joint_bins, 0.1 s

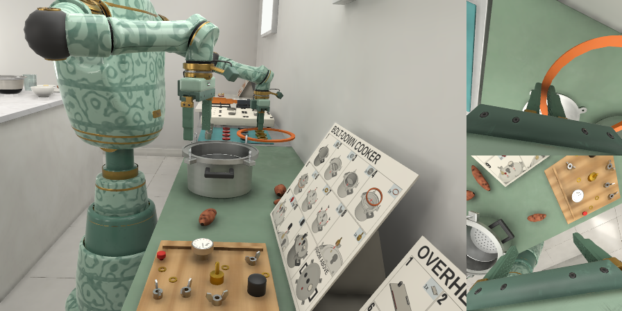R joints 71 66 -69 114 119 -114 84, 409 -327 249, 0 0 -100, -1 -100 0, 110. L joints 48 62 -58 96 100 -101 -96, 435 389 131, 0 1 -100, 40 -92 -1, 14. Torso joints 414. Base. Camera 689 -1120 422, -23 94 -27, 97 25 4

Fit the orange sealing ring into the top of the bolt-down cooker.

128 128 128 128 128 128 128 255 138 124 125 138 139 114 137 0 128 128 128 128
